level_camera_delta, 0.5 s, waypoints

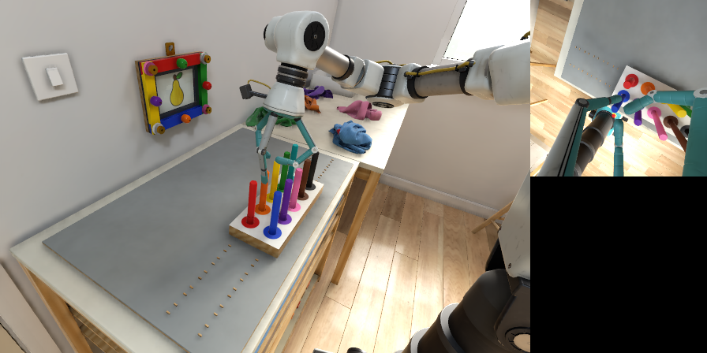R 32 339 501, -14 97 -22, 54 26 80, 8, tips 0 0 201, 13 8 146, -14 8 146. Base. Camera 529, 5 56 83, 100 -9 0

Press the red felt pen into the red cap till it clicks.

R475528514500500500501t500500499i500500500m500500501 B500500500
